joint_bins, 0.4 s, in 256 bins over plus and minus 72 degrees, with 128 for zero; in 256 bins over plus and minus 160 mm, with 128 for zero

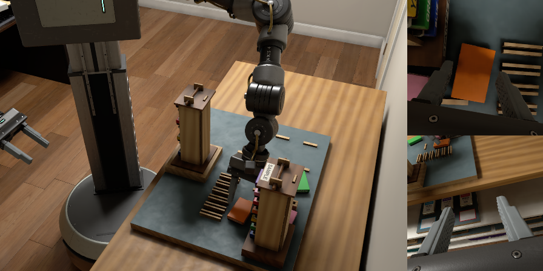R joints 71 54 -103 125 -6 -19 -108, 491 -115 1011, 45 76 -48, 86 -51 0, 56. L joints 86 49 -121 76 -31 8 -96, 630 402 883, 33 -26 -91, -62 -79 0, 57. Torso joints 815. Base. Camera 1374 190 1756, -76 11 -64, 15 99 0

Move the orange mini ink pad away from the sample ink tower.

128 128 128 128 128 128 128 130 124 126 128 124 131 128 127 132 128 128 128 128
